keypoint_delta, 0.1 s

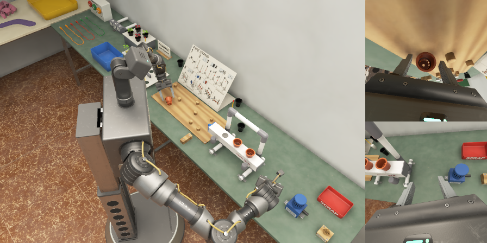R 420 1278 707, 39 70 59, 84 0 -55, 60. L -109 1494 1495, 29 81 -51, 96 -25 14, 68. Base. Camera 2294, 0 76 65, 100 0 0

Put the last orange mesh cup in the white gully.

R500500500 L501503497500500501500500501 B500500500
